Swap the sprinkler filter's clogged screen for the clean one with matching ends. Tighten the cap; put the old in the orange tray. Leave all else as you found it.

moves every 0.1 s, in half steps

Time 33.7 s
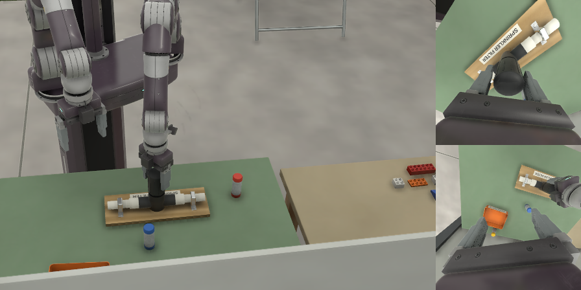C540 R430750544500600501581499559094e404659599 L472811571500600500569500427064e472696610

L501500503500610500500
L501500503500610500500
L501498503499610502500
L501498503499612502500
L499498502500612500500
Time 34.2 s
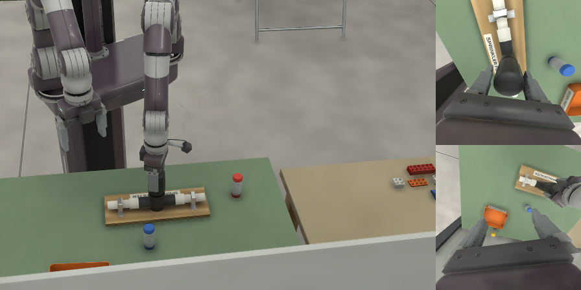C540 R430750544500600501581499559094e404659599 L472812571500600500482500402064e473696610

L499500502500610500500
L501500503500610500500
L501498503500610500500
L500498504499608502500
L501498503499576502500
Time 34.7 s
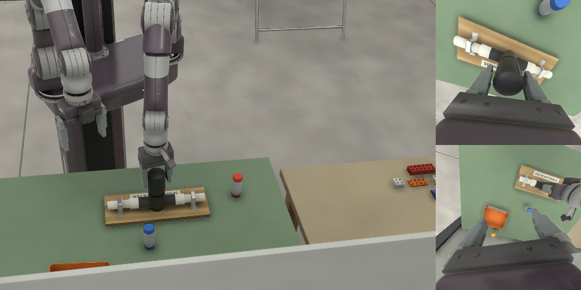C540 R430750544500600501581499559094e404659599 L472812572500600500406500465064e472696610

L501498503500534500500
hold
L499500502500500500460
L499500502500498500460
L499498502500498500490
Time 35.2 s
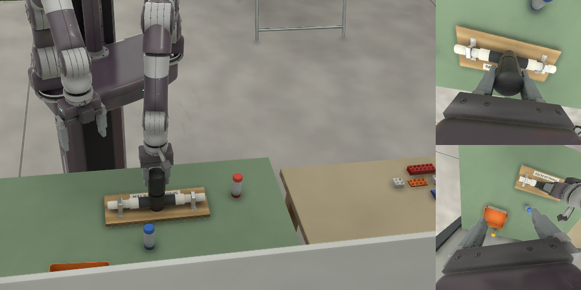C540 R430750544500600501581499559094e404659599 L472812572500600500402500479051e472696609

L499498502500500500490
L499498502500498500490
L499498502500466500500
L501498503500422500500
L501498503500396500500
L501496503500390500500
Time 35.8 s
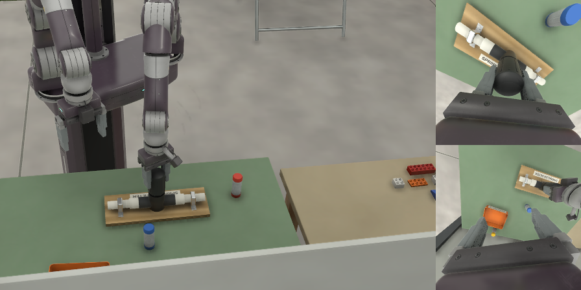C540 R429750544500600501581499559094e404659599 L472812571500600500423500436051e472696610

L501496503501390498500
L501496503501390498500
L501496503501388498500
L501496503501390498500
L502496505501388498500
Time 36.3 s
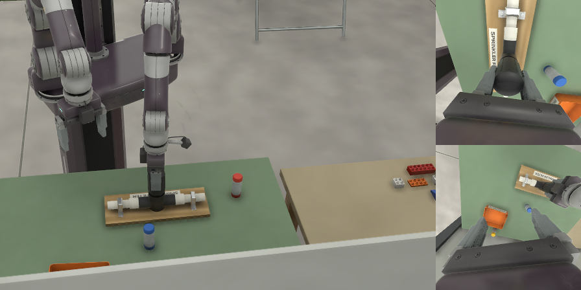C540 R429750544500600501581499559094e404659599 L472812571499600500516500401051e473696610

L502496505501388498500
L502498505501390498500
L502498505501390498500
L502498505503390499500
L502498505503388499500
